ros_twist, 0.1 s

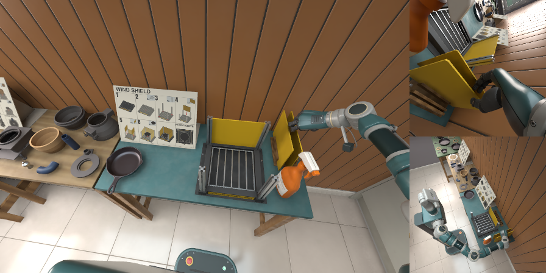R 661 -316 998, 50 1 -87, -2 100 0, 18, tips 15 31 125, 24 63 125, 7 63 125, -10 40 66, -21 39 60. Base. Camera 128 7 1559, 60 10 -79, 17 -99 0

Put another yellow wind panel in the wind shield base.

twist: {linear: {x: 0.000, y: 0.002, z: -0.070}, angular: {x: 0.00, y: 0.00, z: 0.00}}
gripper: {position: 0.018}
thumb: {thumb_x: 0.000, thumb_y: 0.000, thumb_z: 0.000}
index: {index_x: 0.000, index_y: 0.000, index_z: 0.000}
middle: {middle_x: 0.000, middle_y: 0.000, middle_z: 0.000}
ring: {ring_x: 0.000, ring_y: 0.000, ring_z: 0.000}
little: {little_x: 0.000, little_y: 0.000, little_z: 0.000}
cmd_vel: {linear: {x: 0.000, y: 0.000}, angular: {z: 0.00}}
